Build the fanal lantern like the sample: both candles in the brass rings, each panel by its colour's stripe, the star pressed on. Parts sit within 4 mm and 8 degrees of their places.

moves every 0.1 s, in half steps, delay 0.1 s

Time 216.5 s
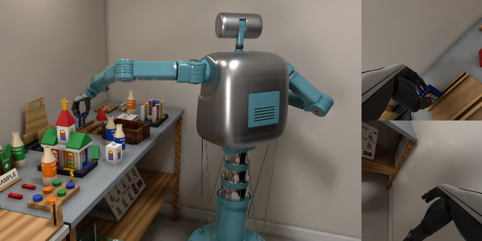C518 R624670756504600492452509587096t515488623i521606624m504606625e682619685 L374650704496600501595505469017t515470624i521437626m504437626e441577641

Lt500496500i500506500m500506499
Lt500496500i500505500m500506499
Lt500496500i500506500m500506500
Lt500496500i500506500m500505500
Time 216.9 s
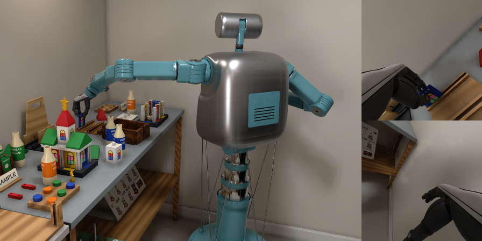C518 R624670756504600492452509587096t515488623i521606624m504606625e682619685 L374650704496600501595505469005t515464624i521444626m504445625e441577641

Lt500496500i500505500m500504500
L500498500t500498499i500502499m500501499
L500494500t500494498i500504498m500501499
L500484500t501490496i499505497m500502498
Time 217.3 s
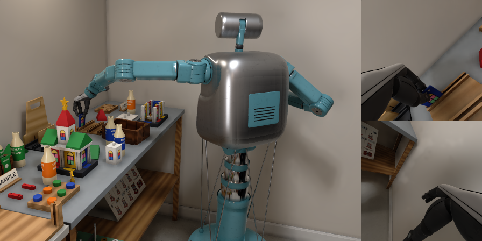C518 R624670756504600492452509587096t515488623i521606624m504606625e682619685 L374650704496600501595505469001t515464625i521447626m504447626e441577641

L503474499t501489496i499506497m500503498
L503472499i499507497m500504498
L501476498
L500484500
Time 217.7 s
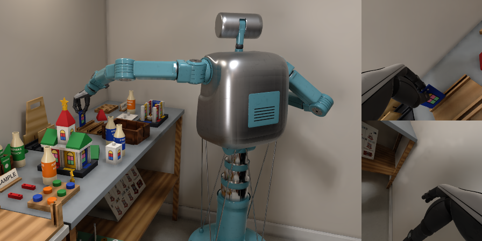C518 R624670756504600492452509587096t515488623i521606624m504606625e682619685 L375645704495600501595505469000t515462624i521447625m504447625e441576639

L500492500
L500498500
hold
hold
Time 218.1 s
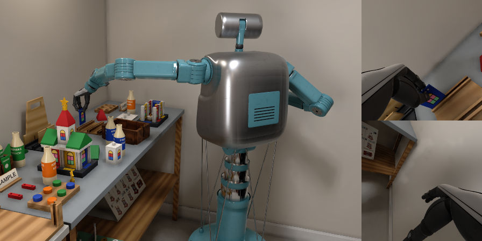C518 R624670756504600492452509587096t515488623i521606624m504606625e682619685 L375643704496600501595505469000t515462624i521447625m504447625e441575638

L500488500
L504470501500502500500
L515446505500508500500
L528430510501516498500
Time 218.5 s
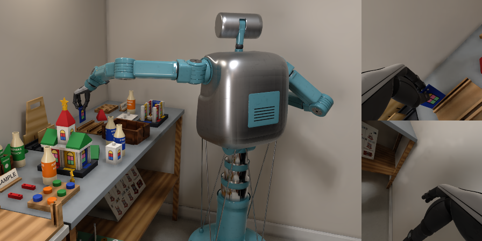C518 R624670756504600492452509587096t515488623i521606624m504606625e682619685 L376637704496600501594505467000t515462624i521447625m504447625e442574636

L543428516503526499500
L555440520503532499500
L560454522501536498500
L562466522501538498500
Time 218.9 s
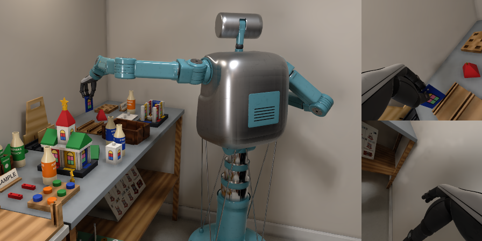C518 R624670756504600492452509587096t515488623i521606624m504606625e682619685 L387624708497600503585505447000t515462624i521447625m504447625e443572628

L562476522501538498500
L562482522501538498500
L560488522501538498500
L558490521503538499500
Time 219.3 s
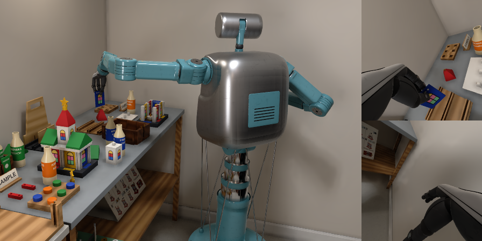C518 R624670756504600492452509587096t515488623i521606624m504606625e682619685 L400619713498600504567504426000t515462624i521447625m504447625e444572624

L558494523501538498500
Re502500501 L558496521501538498500e501492498
L556496520501538496500
L556496520501536496500
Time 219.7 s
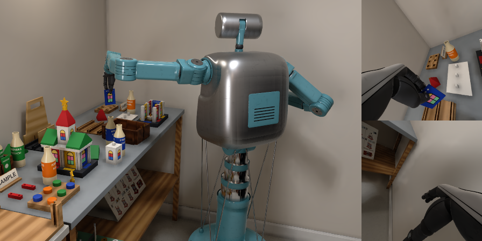C518 R624670756504600492452509587096t515488623i521606624m504606625e682619685 L413618717501600506543505410000t515462624i521447625m504447625e444572624

L558500521501536498500
L558500523501538498500
L560500523501538498500
L562502522499538497500
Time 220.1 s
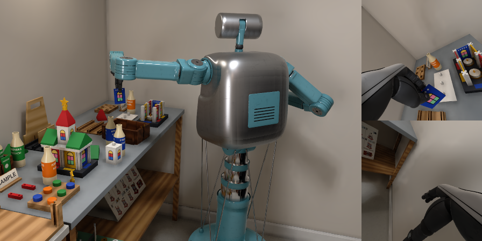C518 R624670756504600492452509587096t515488623i521606624m504606625e682619685 L425618722503600505517504402000t515462624i521447625m504447625e444571626

L564502523499538497500
L565500526501538498500
L569502527501538498500
L573502526501536498500
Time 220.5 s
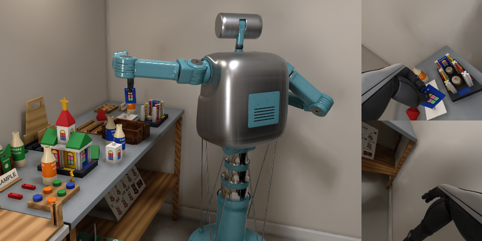C518 R624670756504600492452509587096t515488623i521606624m504606625e682619685 L438618726505600504493504400000t515462624i521447625m504447625e443571629

L577506528499532497500e494490534
L575508527499528497500t500490497m501504498e495488537
L564508523501518498500
L549510518
